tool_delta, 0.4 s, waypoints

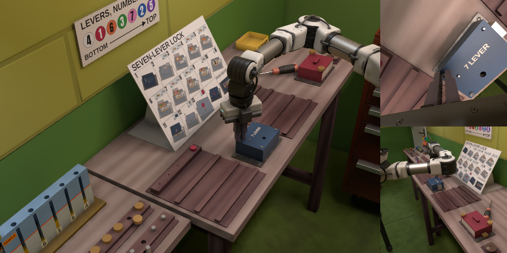R 117 827 1076, 1 100 -1, 95 0 31, 7. Base. Camera 882, -2 59 81, 100 4 0

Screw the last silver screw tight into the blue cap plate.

R500500501500500609493 B500500500
